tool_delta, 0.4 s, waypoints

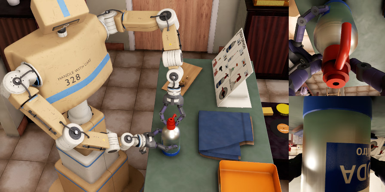R 82 1244 1013, 88 34 32, -34 0 94, 79, tips 0 -49 145, 0 46 146. L 84 1128 1014, -7 94 -35, 98 0 -20, 32, tips 0 23 145, 0 -25 146. Base. Camera 1326, -2 69 73, 100 4 0

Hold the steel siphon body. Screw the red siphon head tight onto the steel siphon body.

R500500500498500499485t500542490i500443479 L500501500500500500501t500502500i500498500 B500500500
